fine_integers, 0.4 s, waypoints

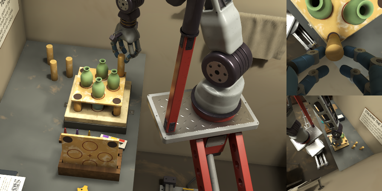R 553 240 985, 1 0 -100, 81 58 1, 26, tips 19 -20 148, 18 22 147, -18 17 146, -18 -17 146. Base. Camera -679 616 2054, 66 -25 -70, -27 -96 9
55317,24013,98478,14341,27845,101,2620,1853,-2032,14765,1842,2188,14731,-1842,1692,14557,-1842,-1742,14571,0,0,0

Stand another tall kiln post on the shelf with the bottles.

55332,24020,98475,14351,27843,104,3413,1853,-2556,14676,1842,2631,14677,-1842,2313,14560,-1842,-2306,14577,-13,6,0
